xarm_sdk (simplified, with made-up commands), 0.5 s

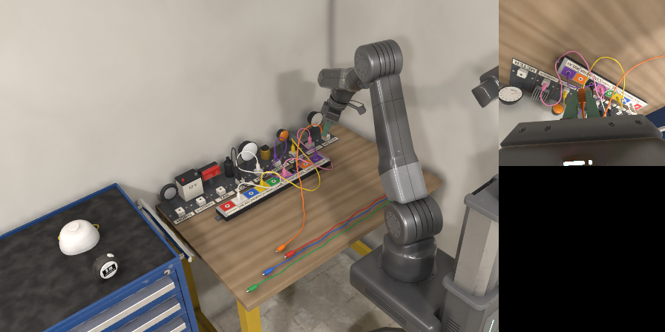R 608 -184 188, 27 21 -94, -61 79 0, 13. Base. Camera -547 873 1205, 68 -42 -59, -58 -81 -9
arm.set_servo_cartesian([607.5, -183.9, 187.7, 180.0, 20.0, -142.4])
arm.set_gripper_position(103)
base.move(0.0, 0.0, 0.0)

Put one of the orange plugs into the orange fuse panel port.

arm.set_servo_cartesian([655.8, -148.2, 110.7, 179.7, 36.7, -155.5])
arm.set_gripper_position(3)
base.move(0.1, 0.0, 0.0)
